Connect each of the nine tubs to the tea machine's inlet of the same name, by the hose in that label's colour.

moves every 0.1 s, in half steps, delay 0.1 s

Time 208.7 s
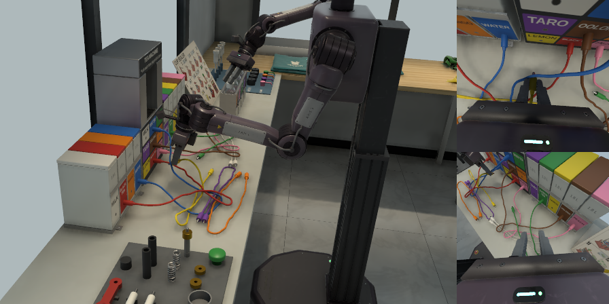C526 R507650726450574456434500575024e614573768 L465686613476597504515500599014e558652590

Le514504490
hold
Le509502489
hold
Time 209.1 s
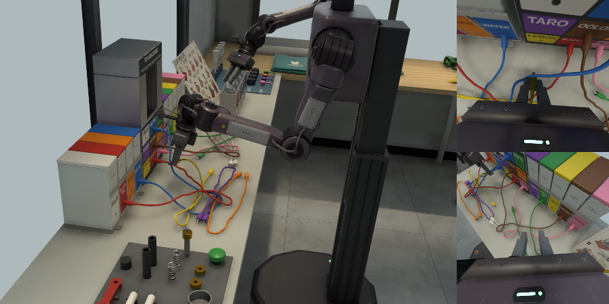C526 R507650726450574456434500575024e613573768 L465686613475597504515500599014e562653588

Le506502490
hold
hold
Le495500492
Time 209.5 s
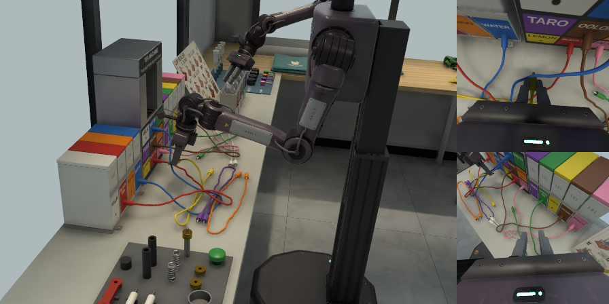C526 R507650726450574456434500575024e613573768 L465686613475597503515500599014e564653587

hold
Le490498494
hold
Le482494498
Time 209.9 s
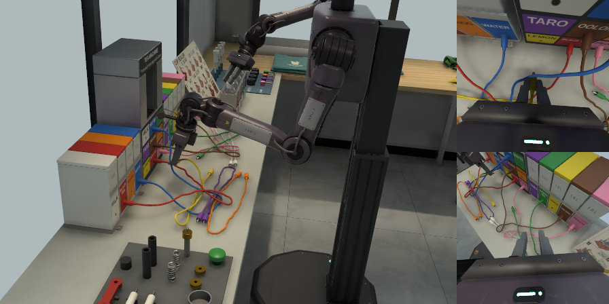C526 R507650726450574456434500575024e613573768 L465686613475597504515500599014e563653585

hold
Le478494501
Le473494502
Le474494505
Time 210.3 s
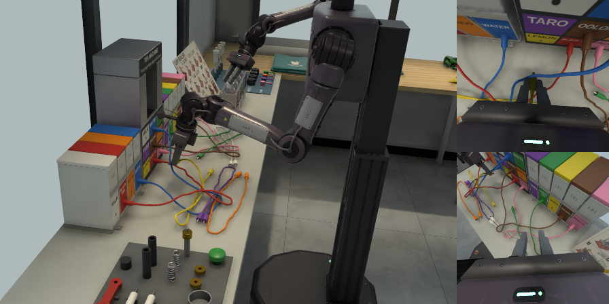C526 R507650726450574456434500575024e613573768 L465686612475597504515500599014e561653585

Le474492505
Le475492506
L504498500500504500500
L510496504500512500500
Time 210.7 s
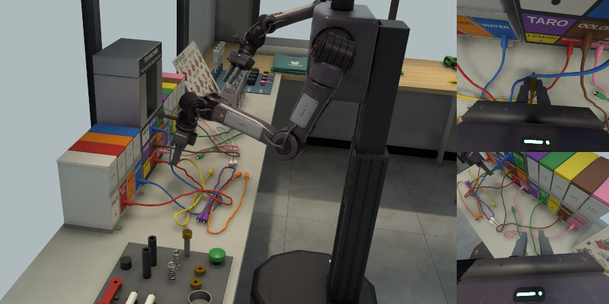C526 R507650726450574456434500575024e613573768 L465686613475597503516500599014e556651585

L514494508501522503500
L519492512502528504500
L522494514502532504500
L521494515502534504500
